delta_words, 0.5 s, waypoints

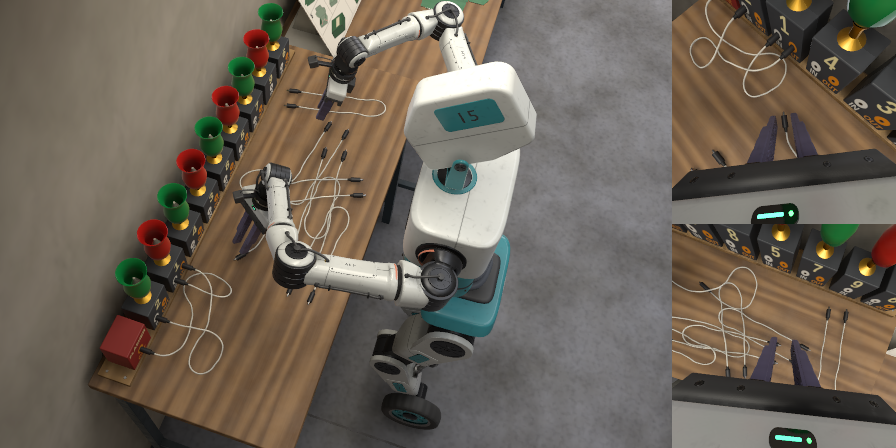R 15 1626 1293, -28 96 3, 12 0 99, 26. L -195 1738 925, -39 88 -26, -56 0 83, 26. Base. Camera 1804, 3 87 50, 100 -3 0

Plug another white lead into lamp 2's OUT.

R right 0 tipaway 0 L left 2 down 48 near 2 tipaway 0 B500500500
